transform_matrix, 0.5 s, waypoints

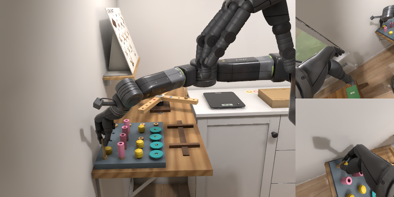R 716 -69 92, 11 13 -98, 77 -64 0, 1, tips 15 35 124, 16 57 126, 7 44 74, -10 40 66, -22 39 60. L 366 331 442, 0 0 -100, -100 0 0, 96, tips 15 12 123, 21 -106 124, 4 -106 125, -13 -107 122, -28 -104 102. Base. Camera 472 685 526, 10 -93 -34, -100 -8 -5
right matrix: 0.632 0.767 0.111 0.716 0.755 -0.642 0.134 -0.069 0.174 -0.001 -0.985 0.092; gripper: 0.001; thumb: 0.015 0.035 0.124; index: 0.016 0.057 0.126; middle: 0.007 0.044 0.074; ring: -0.010 0.040 0.066; little: -0.022 0.039 0.060
left matrix: 0.001 -1.000 -0.001 0.366 -1.000 -0.001 0.000 0.331 0.000 0.001 -1.000 0.442; gripper: 0.096; thumb: 0.015 0.012 0.123; index: 0.021 -0.106 0.124; middle: 0.004 -0.106 0.125; ring: -0.013 -0.107 0.122; little: -0.028 -0.104 0.102
base: 0.000 0.000 0.000

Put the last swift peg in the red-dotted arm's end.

right matrix: 0.636 0.764 0.111 0.715 0.752 -0.645 0.133 -0.070 0.173 -0.001 -0.985 0.123; gripper: 0.000; thumb: 0.016 0.047 0.120; index: 0.018 0.046 0.122; middle: 0.007 0.044 0.069; ring: -0.010 0.040 0.061; little: -0.020 0.040 0.055
left matrix: 0.001 -1.000 -0.002 0.366 -1.000 -0.001 0.000 0.330 0.000 0.002 -1.000 0.442
